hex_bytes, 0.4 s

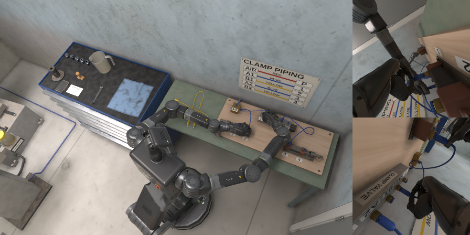R 362 1507 791, 37 30 88, -93 14 35, 0, tips 18 42 105, 19 55 107, 7 45 63, -10 43 56, -22 42 51. L 215 1494 695, 85 18 49, -51 11 85, 0, tips 17 -42 108, 19 -55 109, 6 -45 63, -10 -43 56, -22 -42 51. Base. Camera 1594, -15 87 46, 99 16 0

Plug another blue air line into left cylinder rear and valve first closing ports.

7EA7FE7FE800800800FF38008008008008008008008008008008008008008008007E97FE7F0800800800FFF7F082E8287FA7DC82C8008017F48008008007FC7F27FA800800800
